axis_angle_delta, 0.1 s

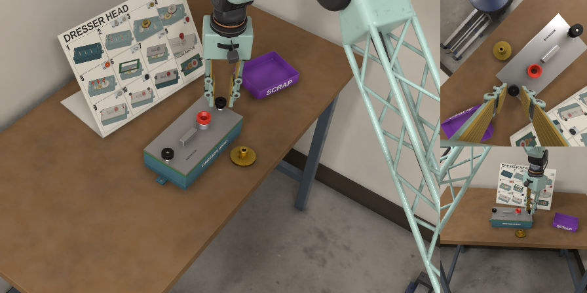R 836 -426 112, 0 0 -100, 78 62 0, 40. Camera 202 599 1249, 35 -57 -74, -81 -58 7

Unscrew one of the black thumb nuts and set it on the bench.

position: 0.0 0.0 0.0; rotation: 0.00 0.00 -1.00 19.0
